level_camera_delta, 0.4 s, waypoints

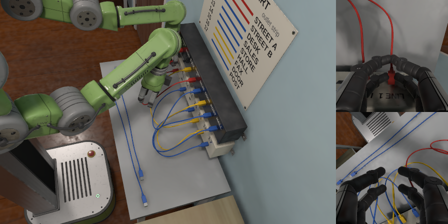R 0 724 519, -15 99 -4, 30 8 95, 21, tips 18 -19 146, 18 18 147, -18 19 146, -18 -19 146. L 76 808 783, -1 100 0, -28 0 96, 0, tips 19 2 146, 18 -7 146, -18 -12 145, -18 11 146. Base. Camera 925, 8 84 54, 100 -10 0

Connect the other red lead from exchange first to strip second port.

R482521421497524499501t500499500i500500500m500500500r500500500 L496494499500500500520t499518501i500488501m500492501r500508501 B500500500
